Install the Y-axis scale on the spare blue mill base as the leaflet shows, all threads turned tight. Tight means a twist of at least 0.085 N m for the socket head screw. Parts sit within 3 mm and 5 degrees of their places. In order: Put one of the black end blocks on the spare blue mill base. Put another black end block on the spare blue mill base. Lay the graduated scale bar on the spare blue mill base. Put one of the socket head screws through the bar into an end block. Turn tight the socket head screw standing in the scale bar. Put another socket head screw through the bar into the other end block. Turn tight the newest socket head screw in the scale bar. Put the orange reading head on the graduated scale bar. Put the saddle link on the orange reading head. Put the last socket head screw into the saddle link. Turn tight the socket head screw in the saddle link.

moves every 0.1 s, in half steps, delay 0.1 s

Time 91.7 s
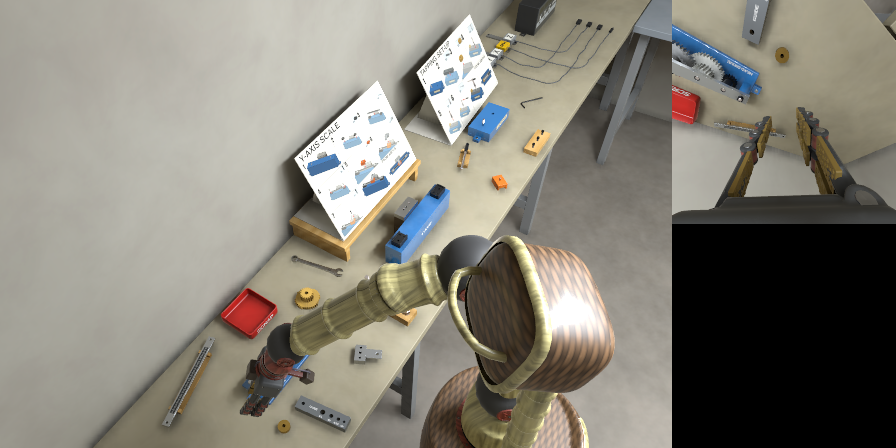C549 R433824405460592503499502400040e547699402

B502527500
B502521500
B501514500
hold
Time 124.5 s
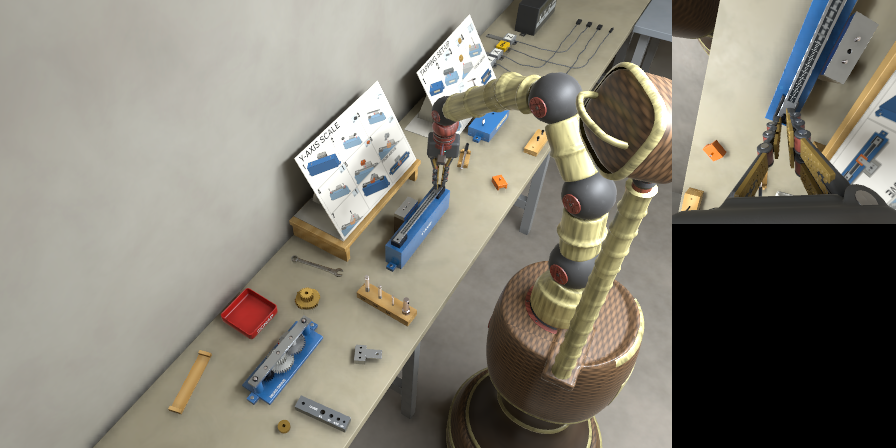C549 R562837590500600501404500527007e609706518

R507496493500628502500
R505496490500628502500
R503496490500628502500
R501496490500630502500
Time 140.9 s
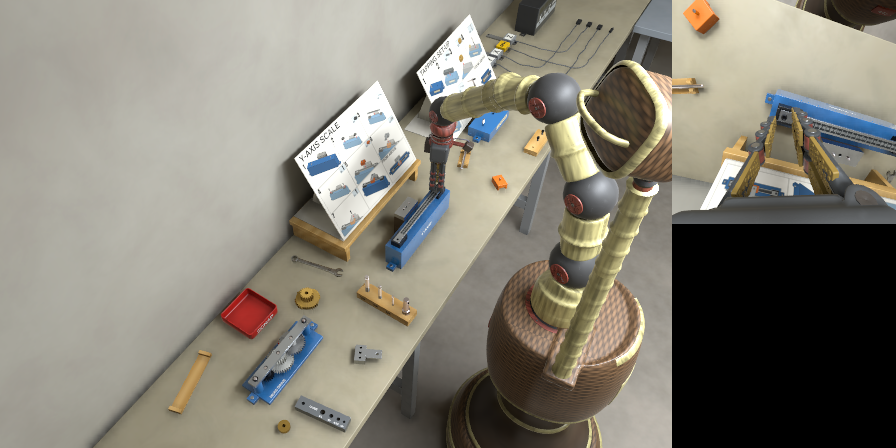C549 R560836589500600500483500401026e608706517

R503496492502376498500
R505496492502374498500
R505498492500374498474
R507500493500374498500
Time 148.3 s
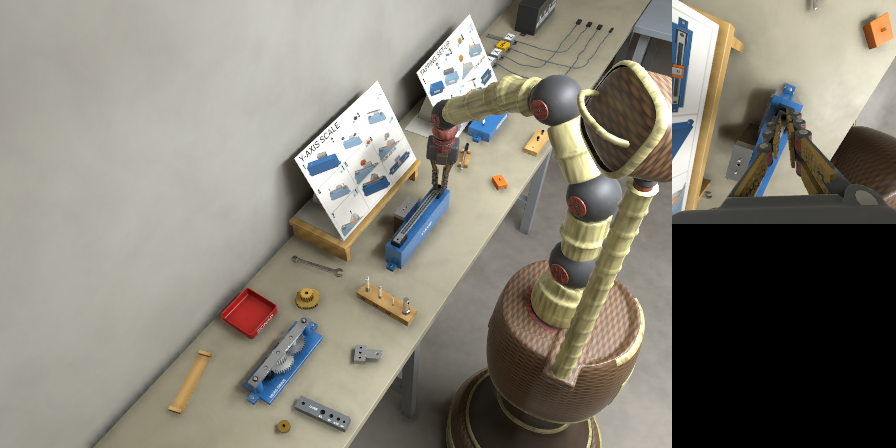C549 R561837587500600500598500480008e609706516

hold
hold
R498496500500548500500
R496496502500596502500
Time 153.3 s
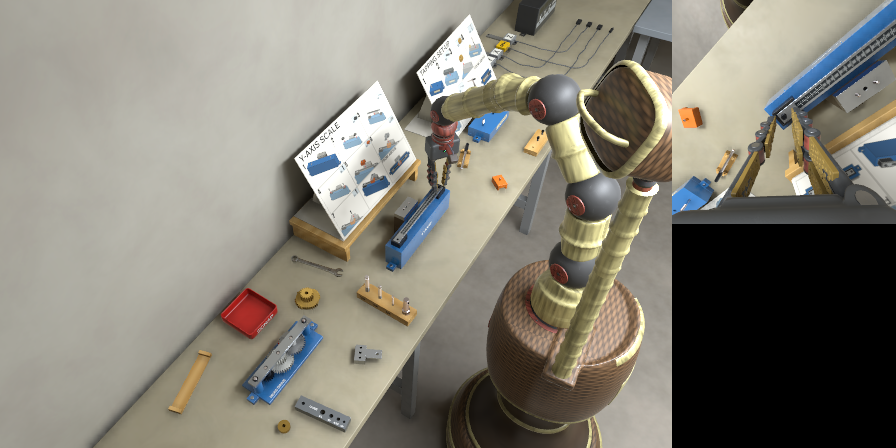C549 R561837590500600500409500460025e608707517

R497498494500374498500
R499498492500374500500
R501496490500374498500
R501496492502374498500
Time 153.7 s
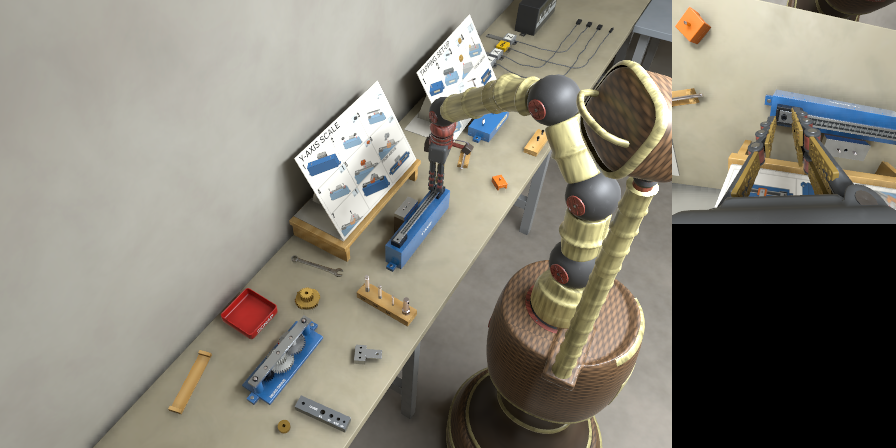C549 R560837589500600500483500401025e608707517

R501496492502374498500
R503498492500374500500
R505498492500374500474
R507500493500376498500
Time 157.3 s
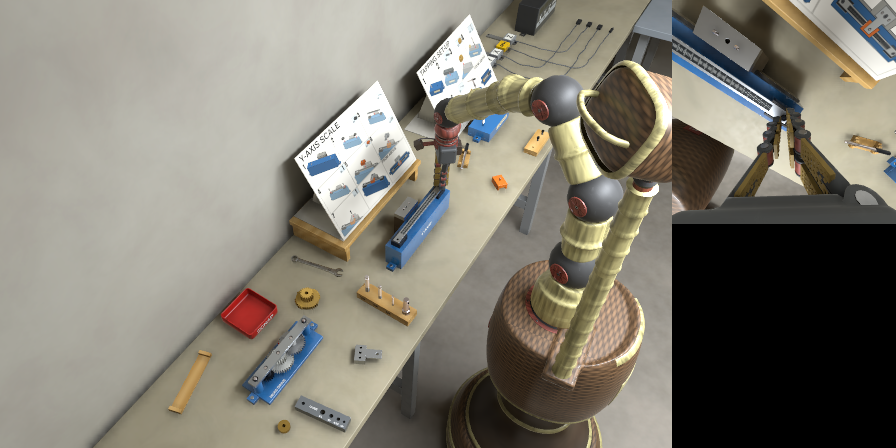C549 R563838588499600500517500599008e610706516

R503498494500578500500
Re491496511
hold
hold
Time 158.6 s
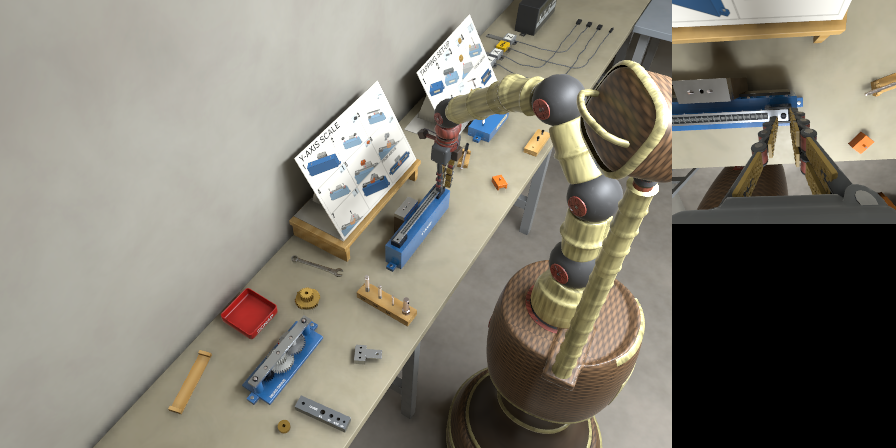C549 R563837587500600500558500581023e610706516

hold
hold
hold
hold
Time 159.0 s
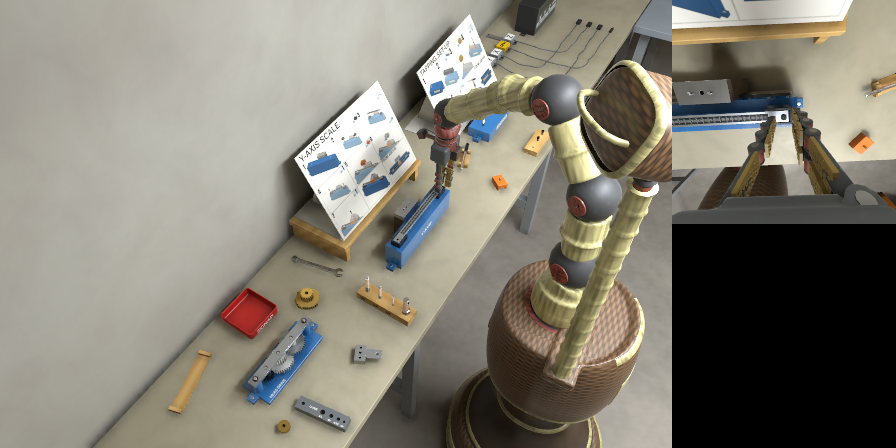C549 R563837587500600500558500581026e610706516

R504474500502500500500
R511450507506500503495
R534434526517492508500
R560438544525482511494
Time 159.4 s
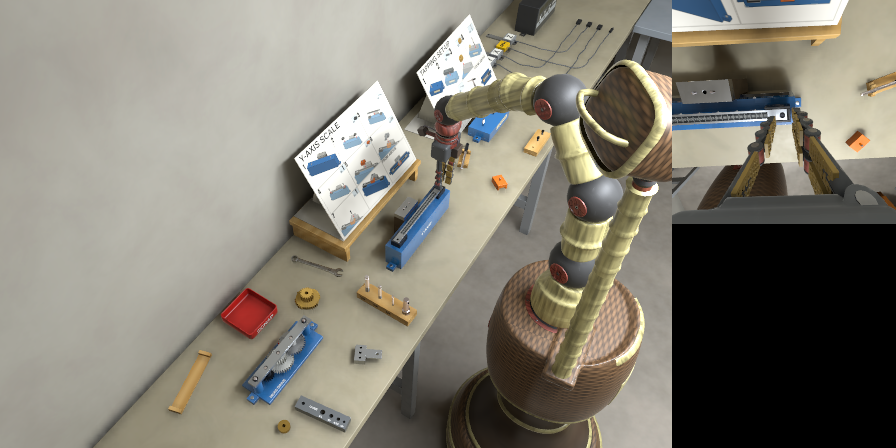C549 R564831589499600503558498582026e614703511

R580454562531468507500
R589470573534460501500
R593484578533454495500
R595488578531452489500
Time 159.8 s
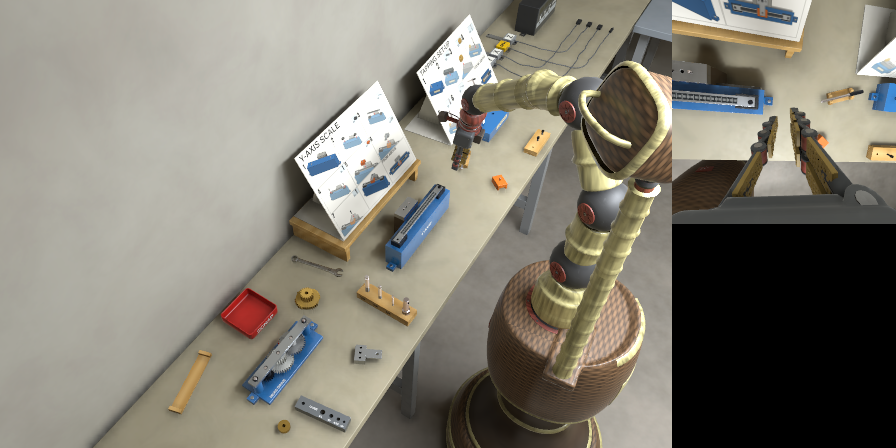C549 R578824599491598520542485590020e621700505

R595492576530450485500
R595494574524450480500
R597496574519450476500
R597496574515452471500
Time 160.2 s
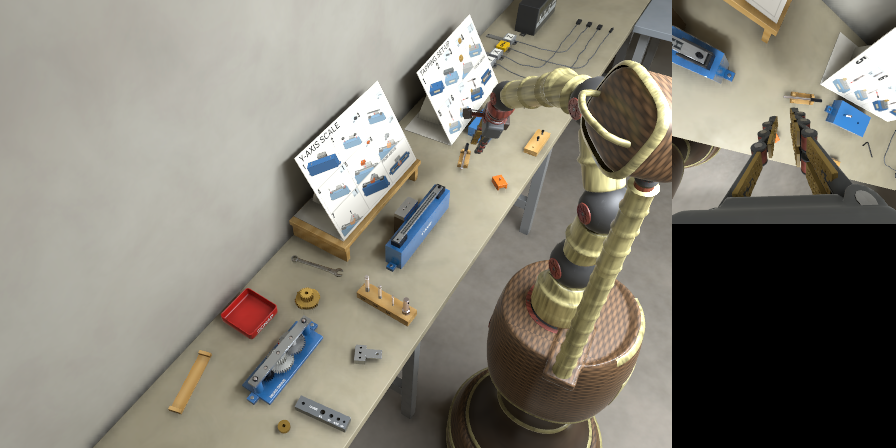C549 R599822617489593536503465593020e627701508

R595496574513452471500
R595498574509450469500
R595498574505450468500
R595500574503448468500
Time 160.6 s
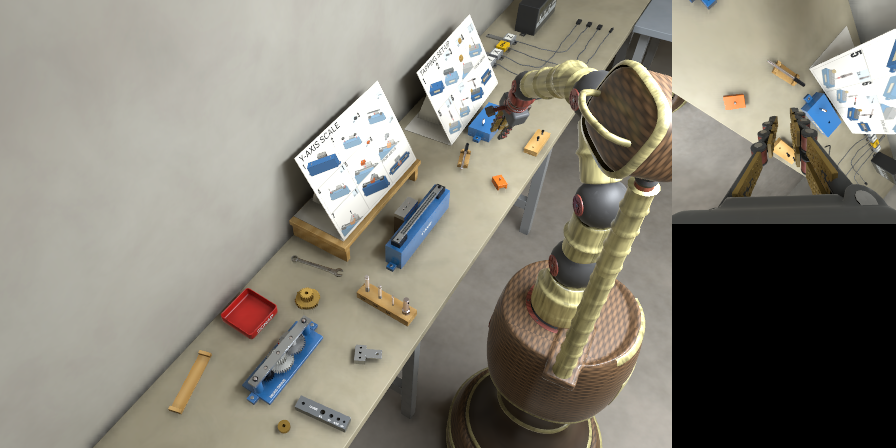C549 R615822630493592539470460587020e629703514

R595500574499448468500
R595504572495446469500
R595506574491446469500
R593512572489444471500
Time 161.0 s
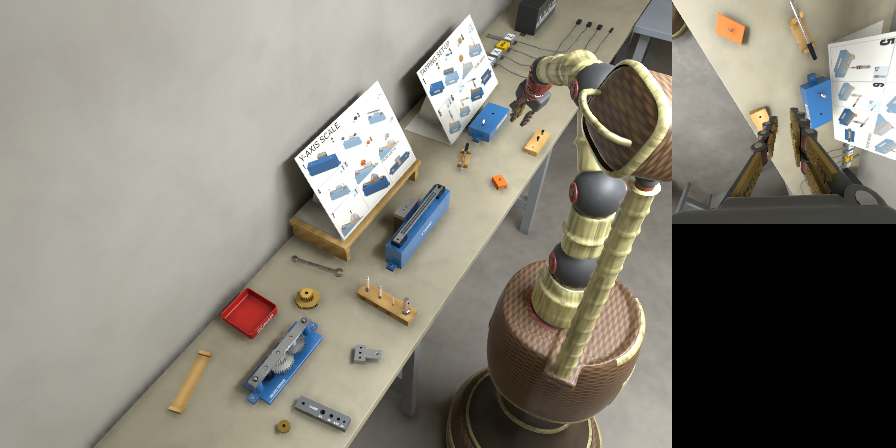C549 R634823645497593537433471569020e634708528

R588528565481438474500
R579546556472436479500
R556570540463440484500
R534582524463448492500
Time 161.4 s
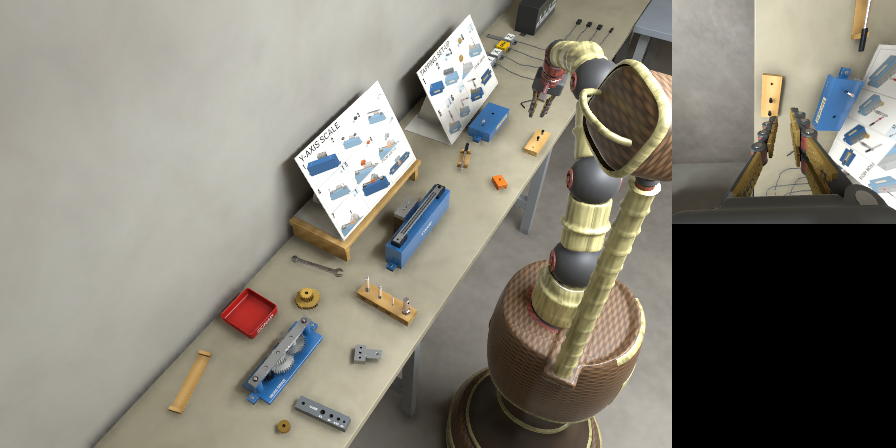C549 R654830660500598520405494532020e642723553

R513576507470464497500
R506558501482478498500
R502538496492490499500
R501524494
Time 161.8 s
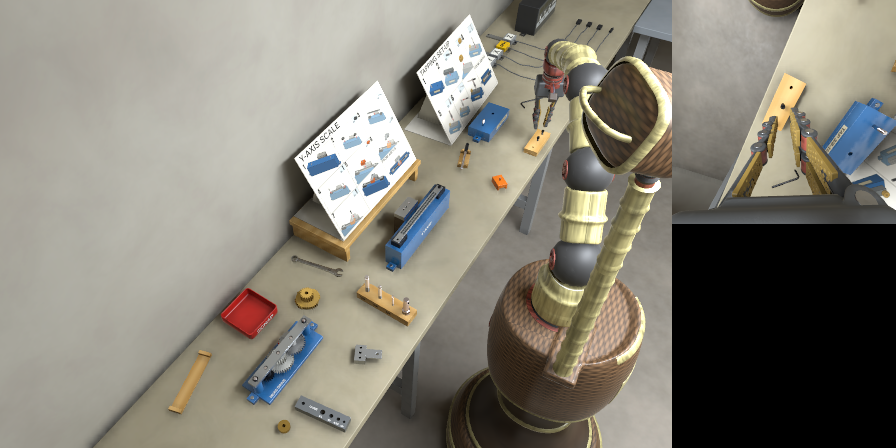C549 R657845663500600500400500510020e644735566

R502512496
hold
hold
hold
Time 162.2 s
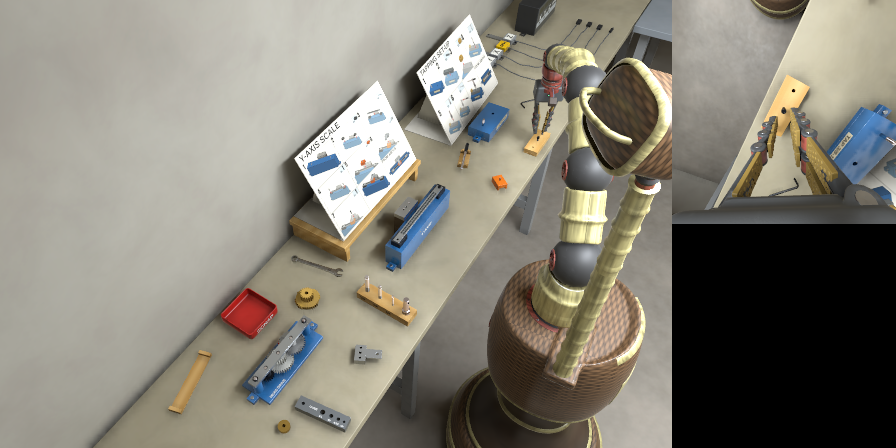C549 R657848663500600500400500509020e644736566

hold
hold
hold
R498496496
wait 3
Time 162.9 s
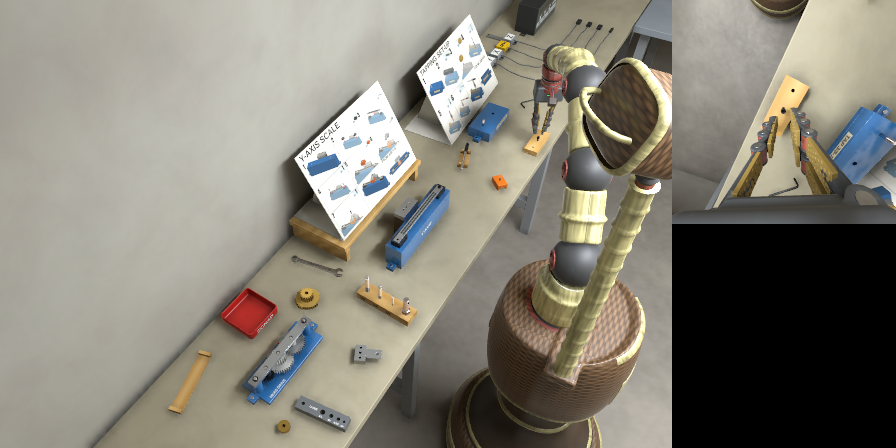C549 R656848663500600500400500509020e644736566

R503512494e501524506
R503528494
R503538492
R502524498
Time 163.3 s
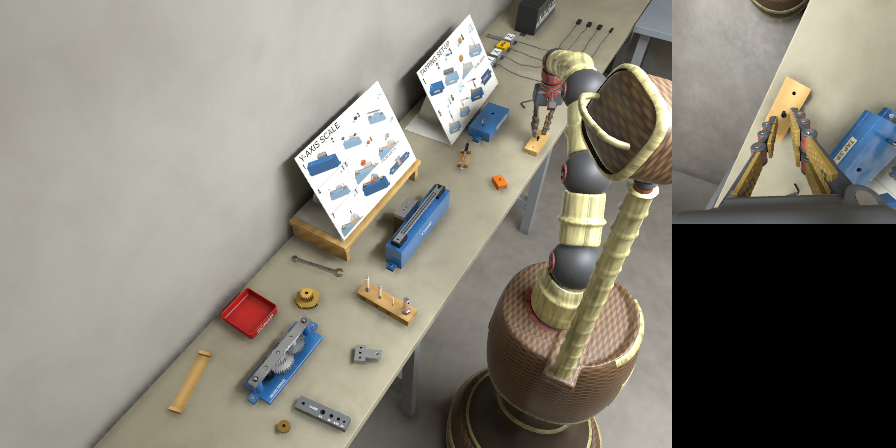C549 R657853662500600500400500509020e644739566

R500514496
hold
hold
R500496498500500500480
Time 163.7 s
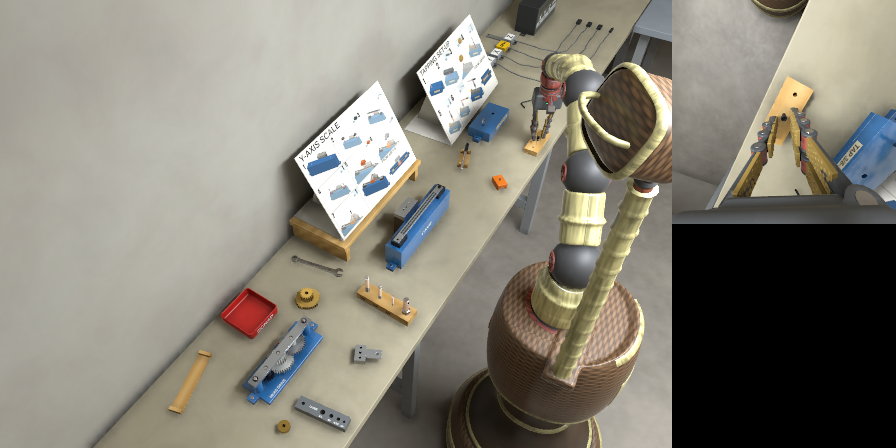C549 R657855662500600500400500509020e644740567

hold
hold
hold
hold
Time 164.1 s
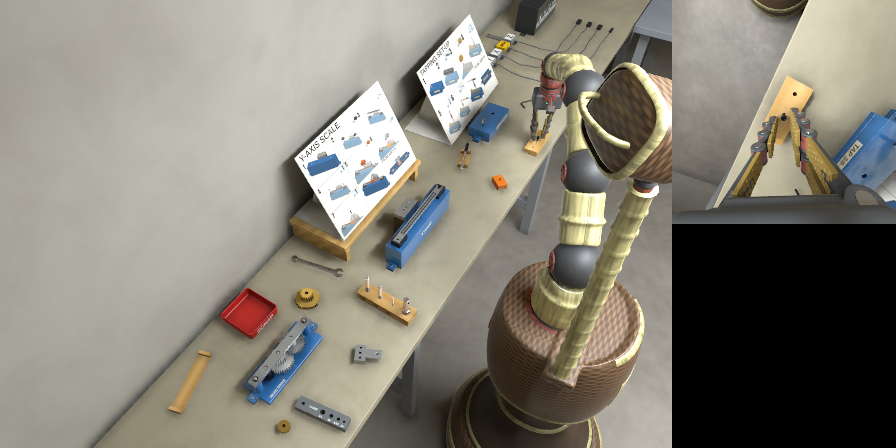C549 R657855662500600500400500509019e644740567

hold
hold
hold
hold
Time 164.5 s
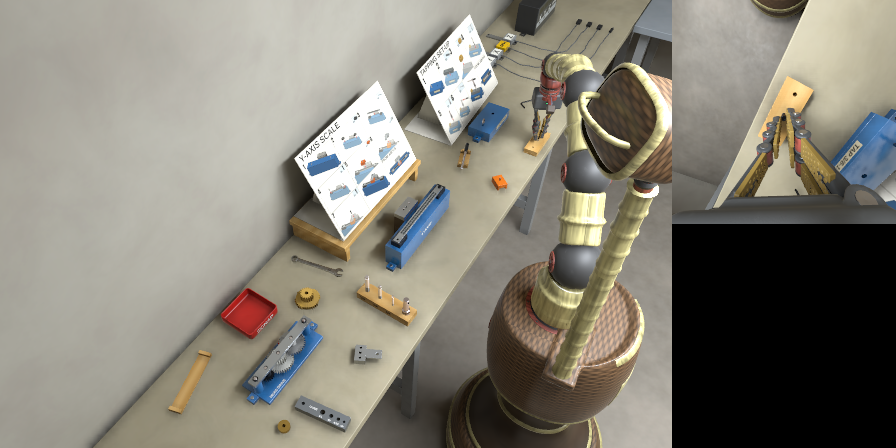C549 R657855662500600500400500509008e644740567

hold
R500492496
R500474496
R500454496
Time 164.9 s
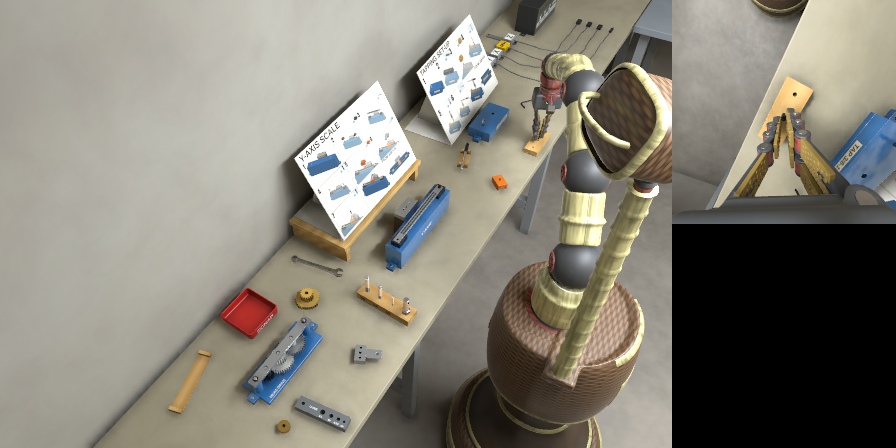C549 R657855662500600500400500509007e644740567

R502444498
R502450496
R502470498
R500486498
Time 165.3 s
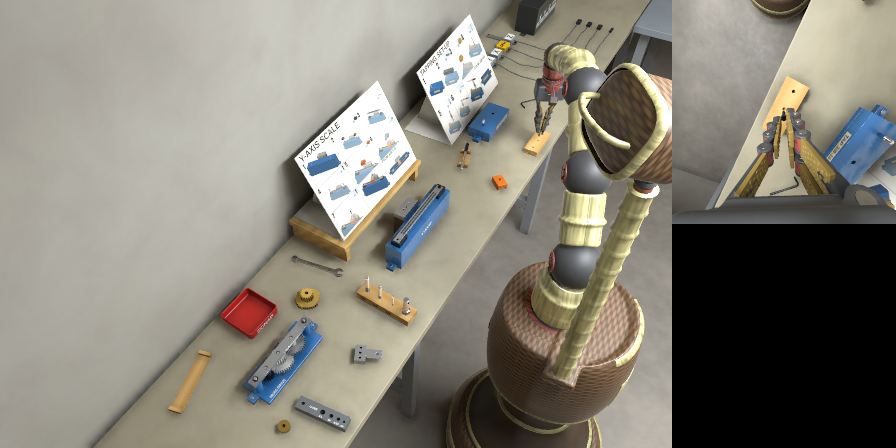C549 R657845662500600500400500509007e644737565

hold
hold
hold
R497474492506494499500
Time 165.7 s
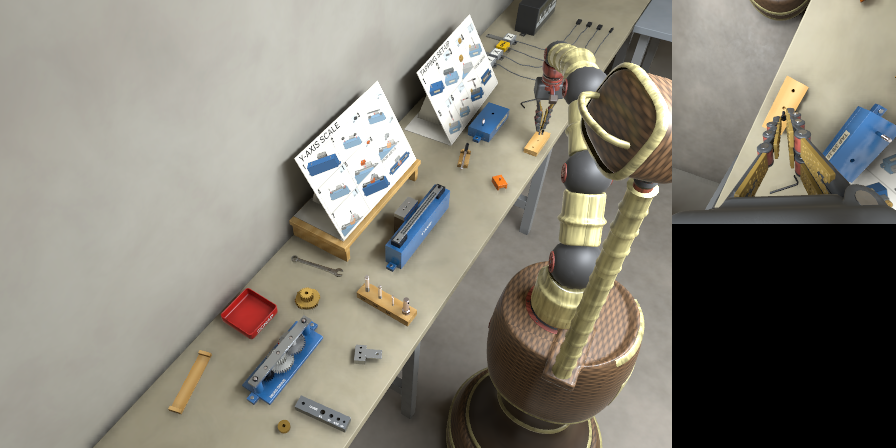C549 R657845662500600500400500509007e644736565

R491448487514486497500
R478418478522474496500
R464408462524464496500
R447418446525450492500
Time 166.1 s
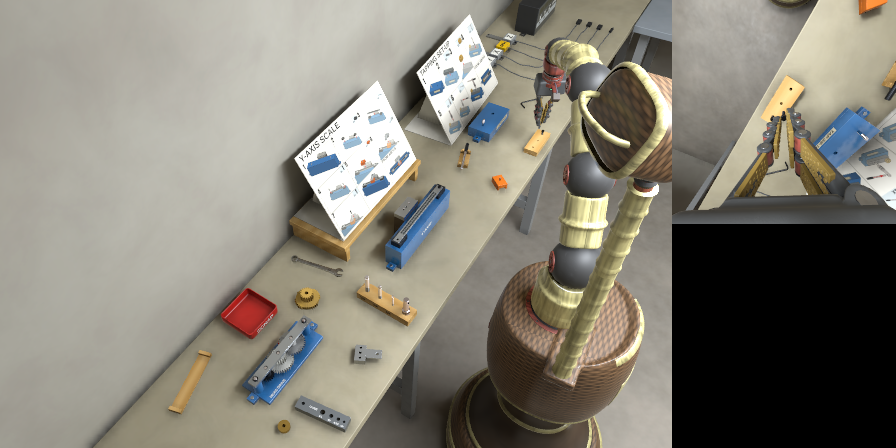C549 R654835659501599511400501497007e642728557

R434436435523440490500
R423462424517434490500
R418478421513432487500
R418490417514430485500
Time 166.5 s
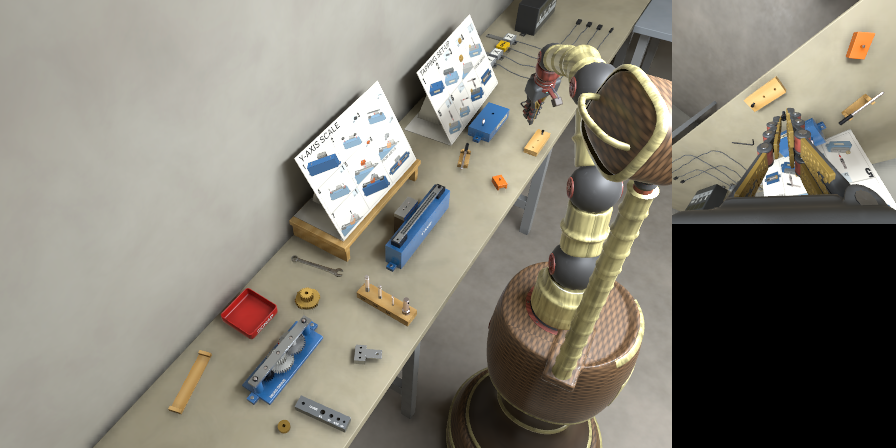C549 R640824646499596526410511458007e636713535

R416494417514430485500
R416492415514432483500
R416492415512432481500
R416494415510430481500
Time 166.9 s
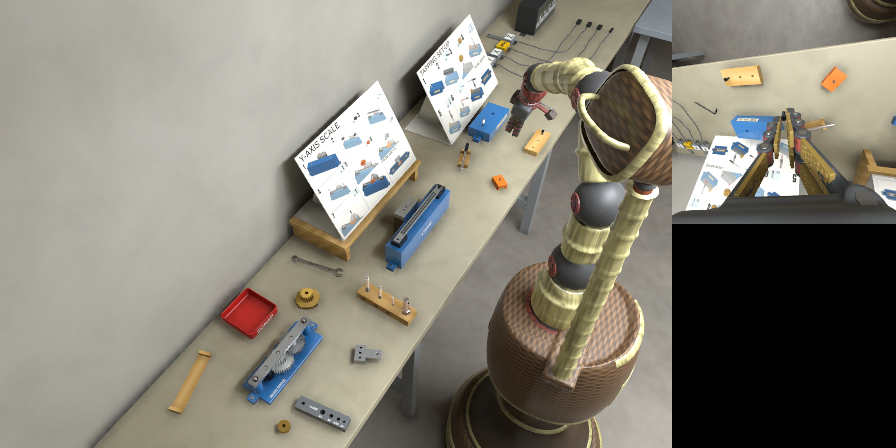C549 R623823630496594535442527423007e631706517

R416494417508430481500
R416496417506428481500
R416496417504426478500
R414496415504426480500
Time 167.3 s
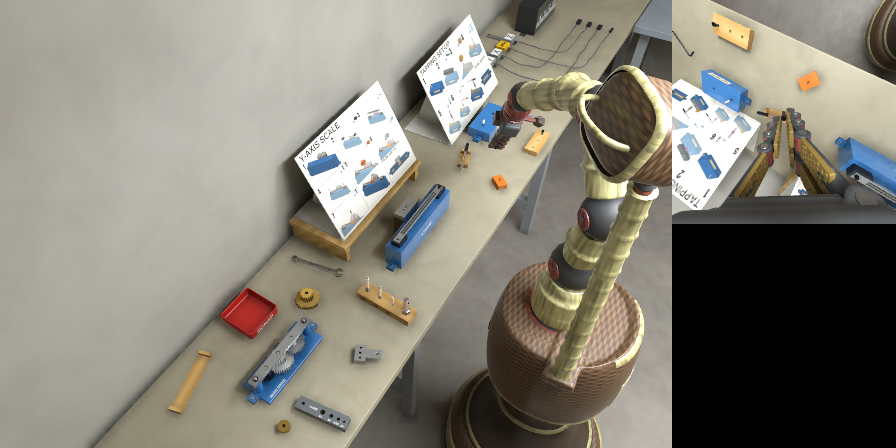C549 R604822611491592538496538407007e629702499

R414496415504426480500
R416496415504424480500
R416498415504424480500
R414498415504424480500
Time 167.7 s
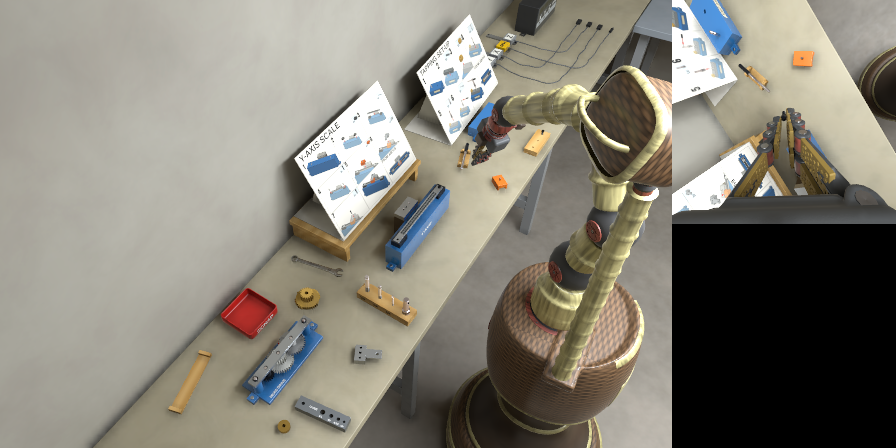C549 R589822597486592536542538418007e629701491

R414498417504424480500
R414498417504424480500
R416500417502424480500
R416500415500424478500
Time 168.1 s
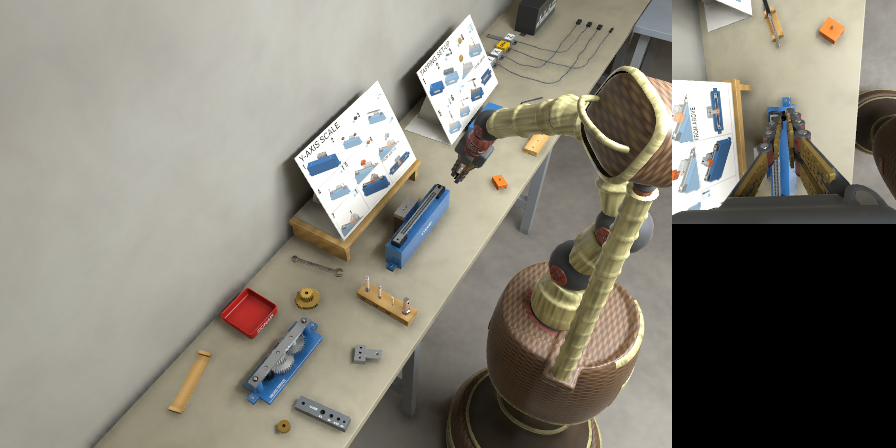C549 R572822580483593531582531452007e630701485

R416500415498426476500
R414502417496426476500
R414502417492424475500
R416502417490424477500
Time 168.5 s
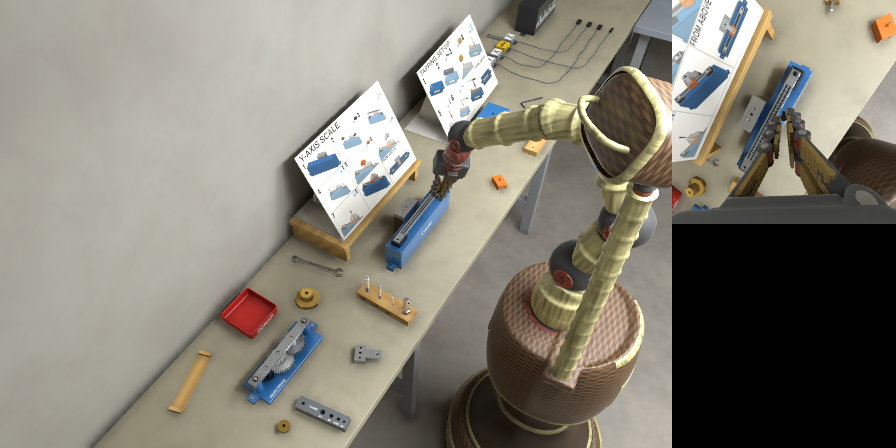C549 R555823563486596522599514501007e628701485

R416500415488424479500
R418502415488424481500
R418502417488426483500
R425506424486436484500
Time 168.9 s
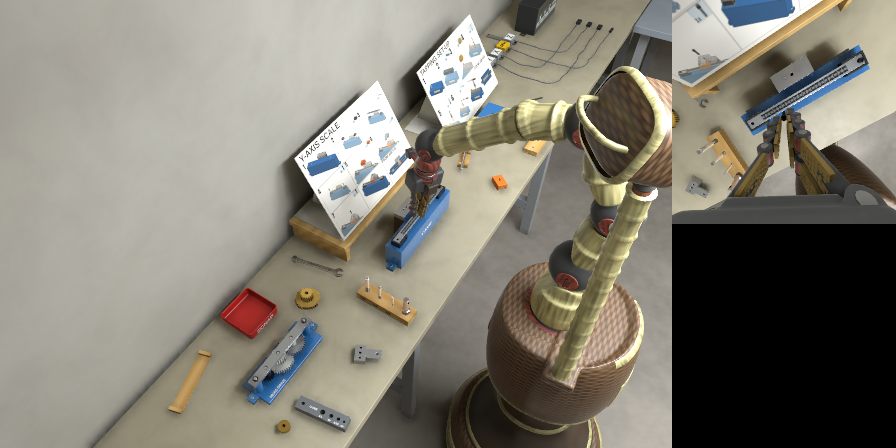C549 R538824547493599510586501551007e620701490

R436510435485448486500
R458518460489468491500
R480520482
R496514496
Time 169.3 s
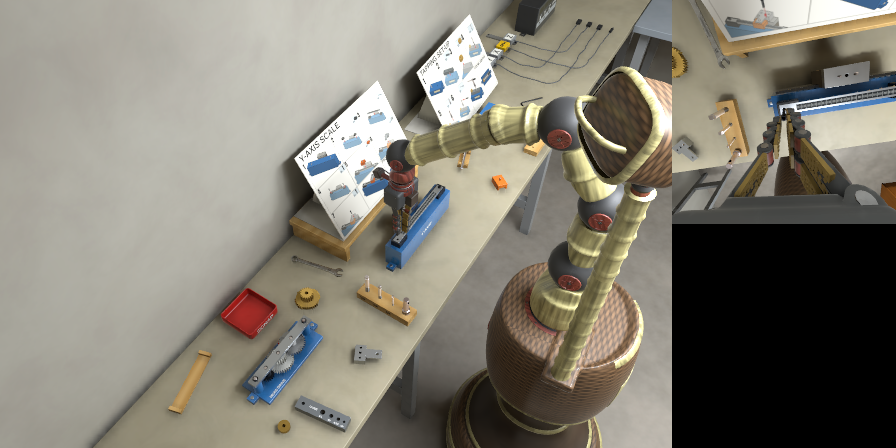C549 R527827535500600501566499575007e608703494

R502502500498500500500
hold
hold
hold
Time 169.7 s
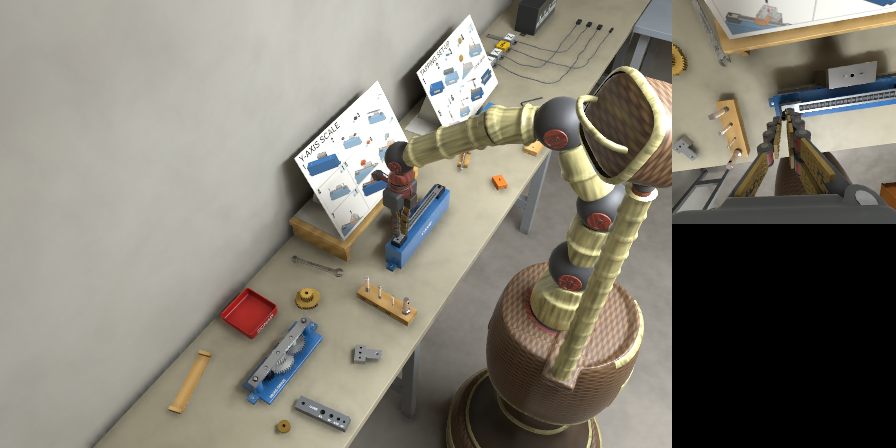C549 R526829535500600500566500575007e606704495

hold
R504498500
R506498503
R506498505
hold
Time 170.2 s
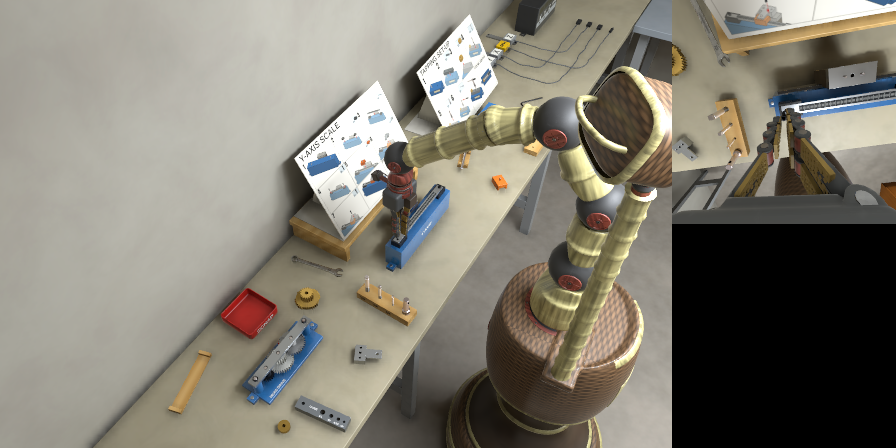C549 R526829535500600500566500575007e606704495

hold
hold
R506504501
R510510503
hold
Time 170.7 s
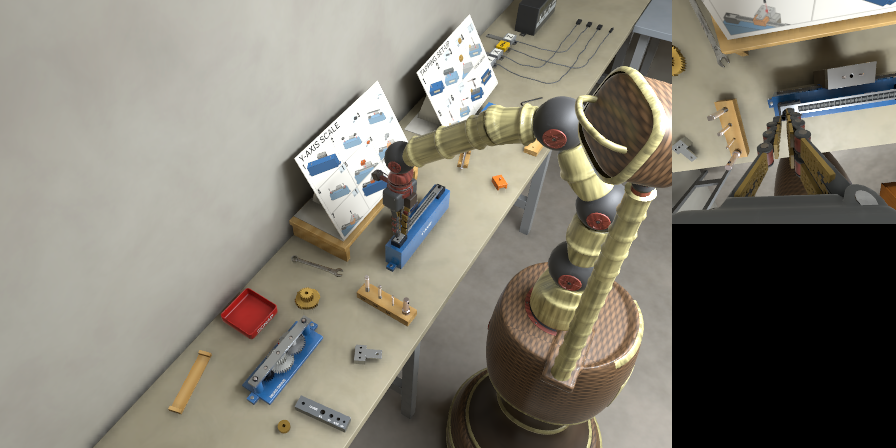C549 R527829536500600500566500575007e606704495

hold
hold
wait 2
R502498502
R502504502
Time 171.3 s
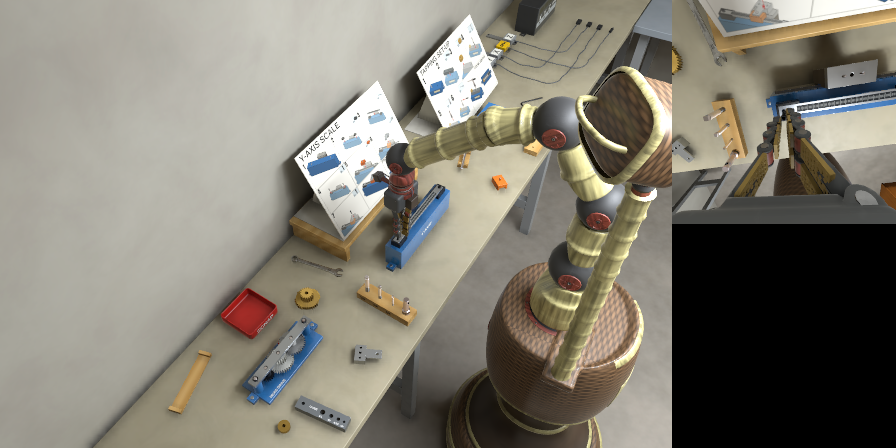C549 R527831536500600500566500575007e606704495

R504510502
R504508500
R504502500
hold
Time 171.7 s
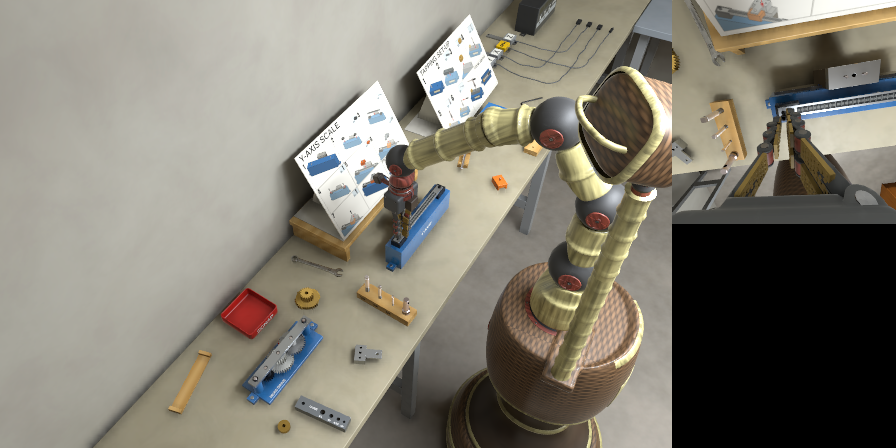C549 R527832536500600500566500575007e605704495

hold
R502502500
R502508502
hold
hold
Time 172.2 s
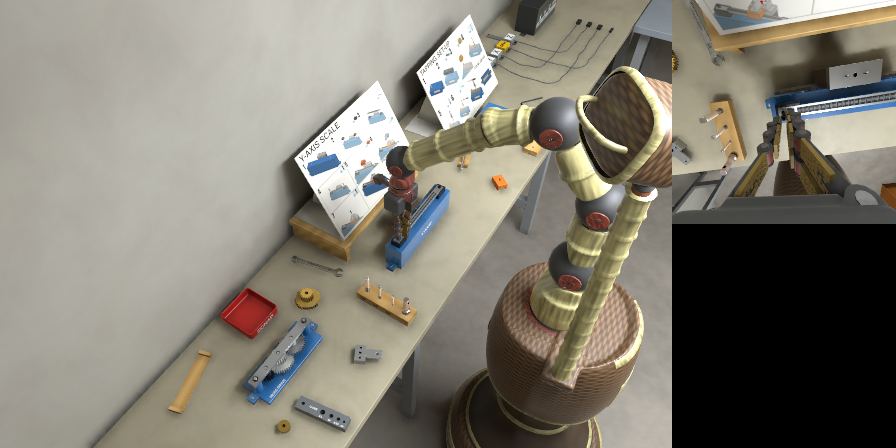C549 R527834536500600500566500575007e604705496

hold
hold
hold
R502504500
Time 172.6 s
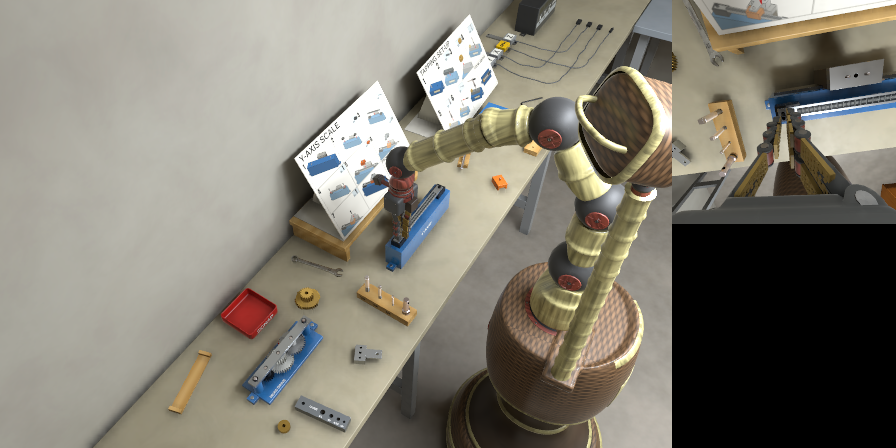C549 R527834536500600500566500575007e604705496

R502510500
R502512500
R504510500
hold
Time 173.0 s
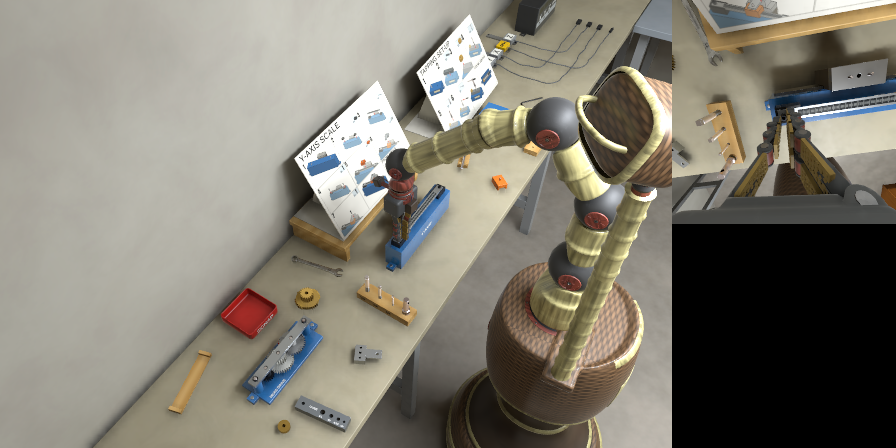C549 R527836536500600500566500575007e603705496

hold
R500500498500550500500
R498500496500598502500
R496500498500626502500
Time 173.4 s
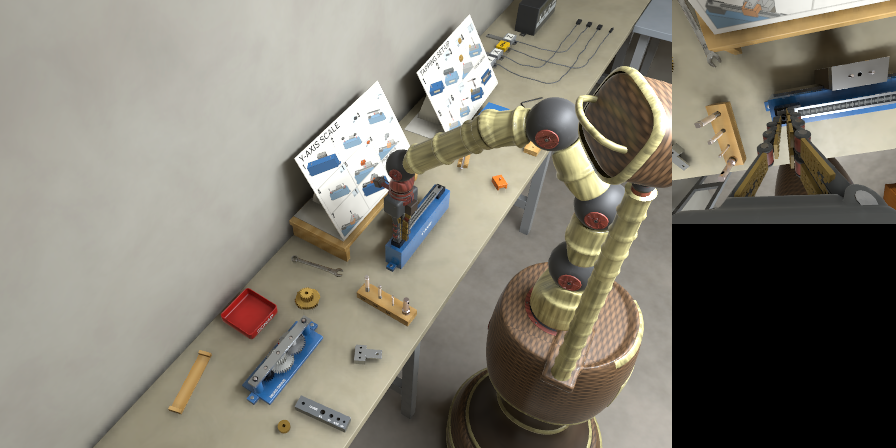C549 R527836536500600500574500568007e603705496

R496500498498628502500
R496500500498630502500
R496500502498630502500
R498500502498630502500
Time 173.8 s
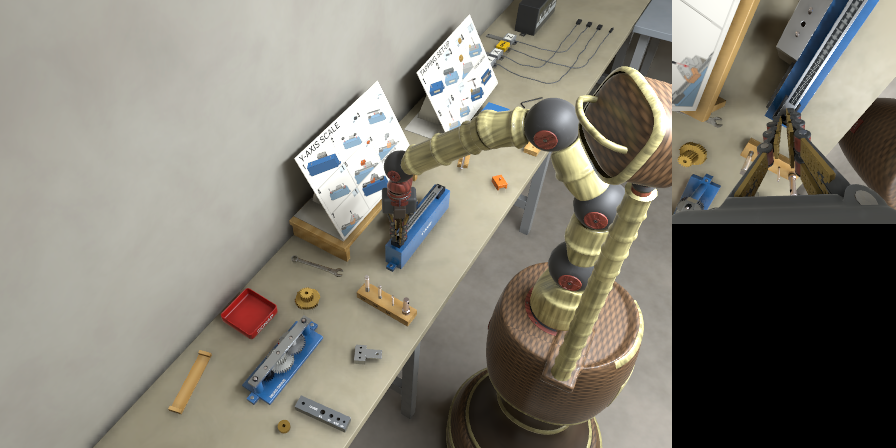C549 R526836536500600501597500476007e602706497

R498500504500630502500
R499500506500630502500
R499500506500630502500
R501500506498630502500
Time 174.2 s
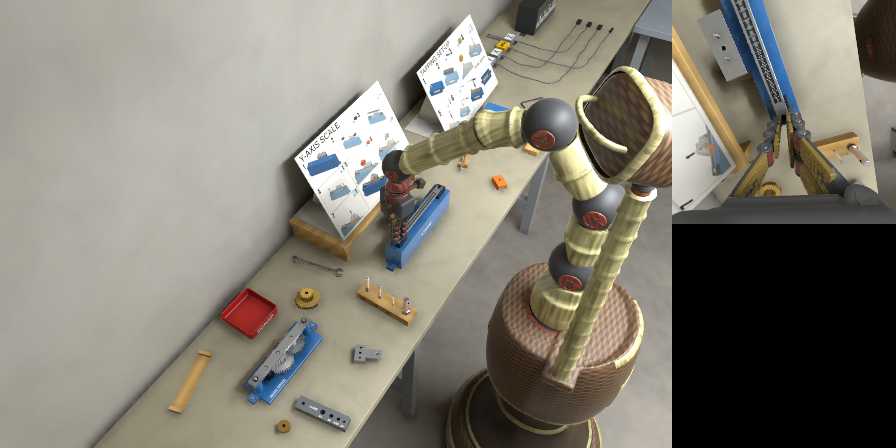C549 R525836536500600501552500415007e601706497

R503500506498630502500
R505500507500630504500
R505500507500630502500
R508500505500630502500
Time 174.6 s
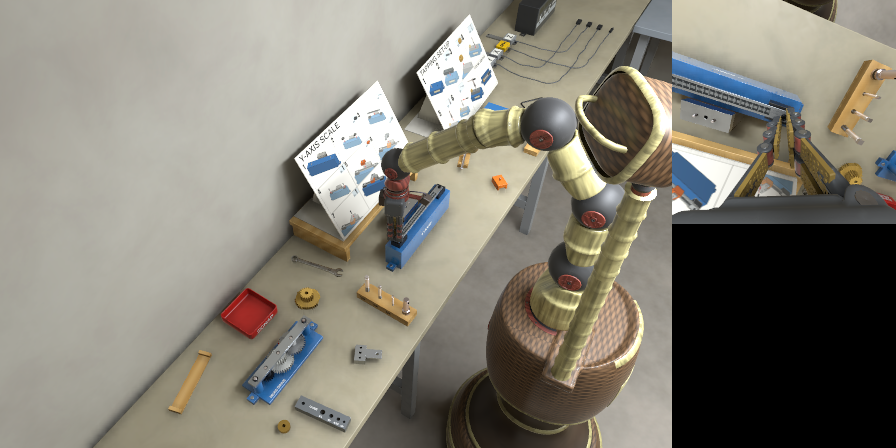C549 R525836538500600500466500406007e601706498

R508500505498628502500
R510500503498628502500
R510500501498630502500
R510500499500630502500
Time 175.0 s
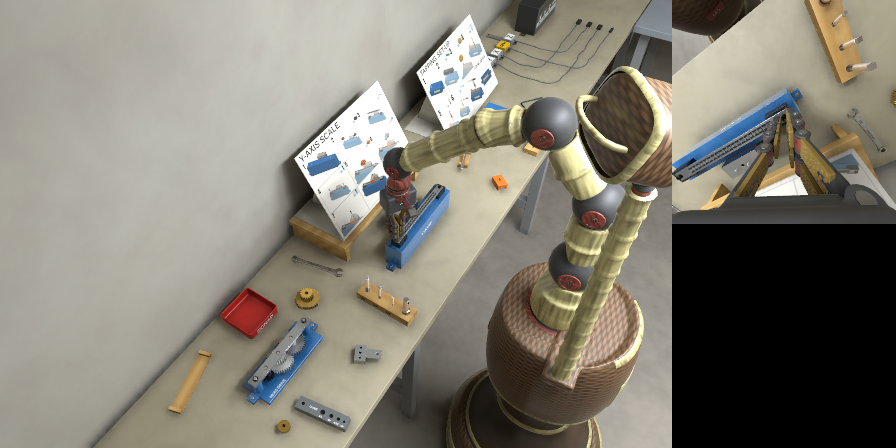C549 R526836539500600500402500478007e601706498

R510500499500630502500
R510500497498628502500
R509500495498628502500
R509498495498628502500
